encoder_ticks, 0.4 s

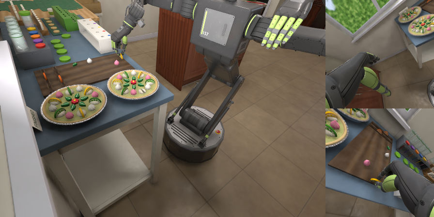R joints 100 75 -102 123 57 -73 71, 455 -333 898, -1 0 -100, 96 -29 -1, 0, tips 15 38 125, 16 58 125, 7 44 74, -10 40 66, -21 39 60. L joints 115 77 -54 128 104 -111 52, 296 307 1146, 0 0 -100, -100 0 0, 96, tips 15 12 123, 21 -106 124, 4 -106 125, -13 -107 122, -28 -104 102. Torso joints 338. Base. Camera 981 431 1339, -57 -46 -68, -68 72 8
3188,2900,889,3448,2692,1221,2856,0,15,38,125,16,58,125,7,44,74,-10,40,66,-21,39,60,3361,2924,1437,3500,3229,782,2644,96,15,12,123,21,-106,124,4,-106,125,-13,-107,122,-28,-104,102,338,0,0,2048

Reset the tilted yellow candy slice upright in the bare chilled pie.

3193,2901,894,3449,2700,1215,2851,0,16,48,122,18,49,123,7,44,71,-10,40,64,-21,39,58,3361,2924,1437,3500,3229,782,2644,96,15,12,123,21,-106,124,4,-106,125,-13,-107,122,-28,-104,102,338,0,0,2048
